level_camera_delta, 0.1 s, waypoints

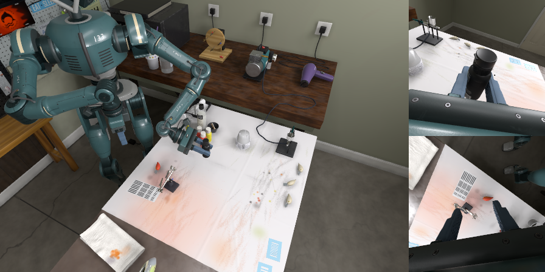R -323 673 643, -1 100 0, -35 0 94, 59. L 5 792 668, 90 34 -26, -28 -1 -96, 29. Camera 1723, -1 73 69, 100 2 0

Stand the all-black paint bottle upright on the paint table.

R500500500 L527499509500491500494
